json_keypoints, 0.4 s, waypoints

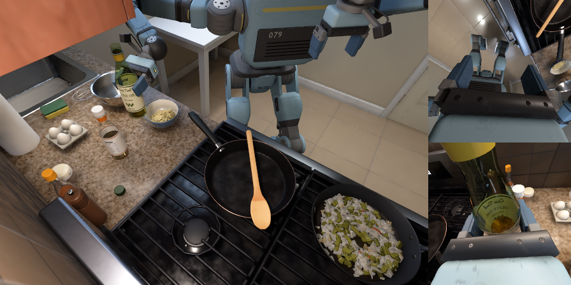R 424 -632 257, 82 -52 -24, -53 -85 0, 62. L 508 -61 379, 0 0 -100, 0 -100 0, 94. Camera 1026 -452 684, -63 9 -77, 14 99 0
{"right": {"points": [325.4, -570.2, 285.8, 445.8, -597.5, 256.9, 402.0, -667.0, 256.7]}, "left": {"points": [507.6, -60.7, 498.6, 507.6, -117.7, 378.6, 507.5, -3.7, 378.6]}}

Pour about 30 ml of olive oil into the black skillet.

{"right": {"points": [305.1, -650.0, 253.2, 418.0, -695.5, 223.5, 372.5, -751.4, 223.4]}, "left": {"points": [507.5, -60.3, 498.7, 507.6, -117.4, 378.7, 507.5, -3.4, 378.7]}}
